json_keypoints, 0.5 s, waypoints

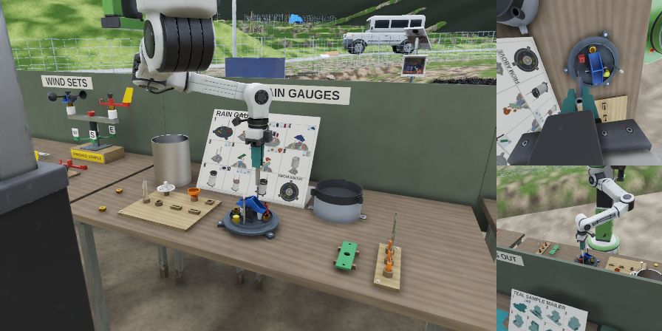R 755 -4 194, 0 0 -100, -100 6 0, 15. Base. Camera -235 -360 548, 88 35 -33, 37 -93 0
{"arm": {"points": [755.1, -3.6, 313.8, 772.2, -4.8, 193.8, 737.2, -2.7, 193.9]}, "base": [0.0, 0.0, 0.000]}

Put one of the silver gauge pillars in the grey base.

{"arm": {"points": [754.9, -4.4, 263.3, 769.9, -5.4, 143.3, 739.5, -3.6, 143.4]}, "base": [-0.2, 0.1, 0.000]}
